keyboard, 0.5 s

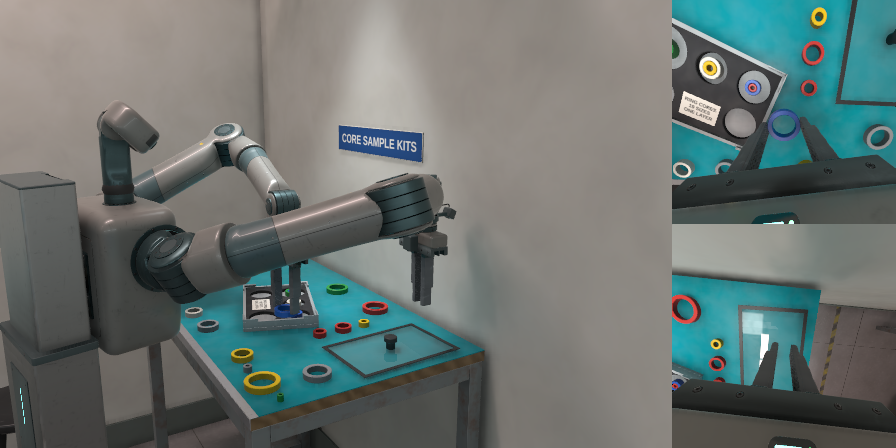R 198 484 1328, 0 100 0, 45 0 -89, 22. L -131 532 1416, 0 100 -1, 67 -1 -74, 59. Camera 612, 0 22 98, 100 1 0

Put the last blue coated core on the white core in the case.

L> d5 f2 w116 x12
